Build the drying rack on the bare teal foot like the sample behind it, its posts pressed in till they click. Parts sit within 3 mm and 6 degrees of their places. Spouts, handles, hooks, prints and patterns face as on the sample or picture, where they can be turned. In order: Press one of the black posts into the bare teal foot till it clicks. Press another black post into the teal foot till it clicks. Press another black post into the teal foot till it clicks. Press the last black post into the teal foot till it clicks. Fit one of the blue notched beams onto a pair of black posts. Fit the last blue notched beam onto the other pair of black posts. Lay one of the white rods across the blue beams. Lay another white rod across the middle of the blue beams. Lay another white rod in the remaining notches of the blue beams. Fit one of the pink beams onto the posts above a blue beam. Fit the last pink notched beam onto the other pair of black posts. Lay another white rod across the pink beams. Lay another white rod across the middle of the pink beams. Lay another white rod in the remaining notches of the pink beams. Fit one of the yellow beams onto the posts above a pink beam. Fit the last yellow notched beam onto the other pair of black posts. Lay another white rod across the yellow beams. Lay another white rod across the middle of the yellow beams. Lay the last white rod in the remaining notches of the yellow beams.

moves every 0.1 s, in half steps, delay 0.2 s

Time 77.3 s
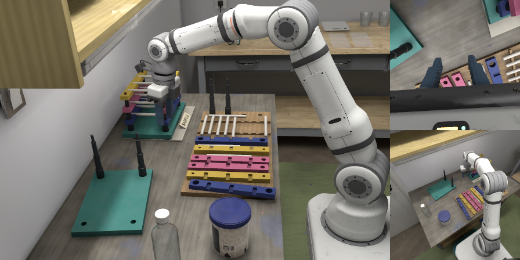C529 R473644528492600503546500589043e557560480

R586506573498500495500
R583506574500500496500
R584508572500500496500
R583508574500500496500
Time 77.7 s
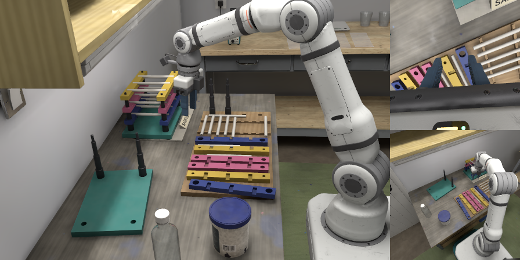C529 R491644543495600502545501589043e563559484

R582508576500498496500
R579510579500498496500
R578512580
R576514581497500497500
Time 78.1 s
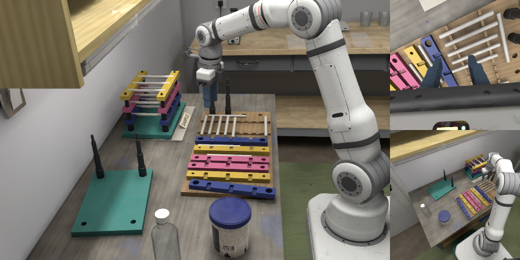C529 R509645558498600501544500590043e568559490

R572514580
R558514576499500497500
R544514568
R526514551
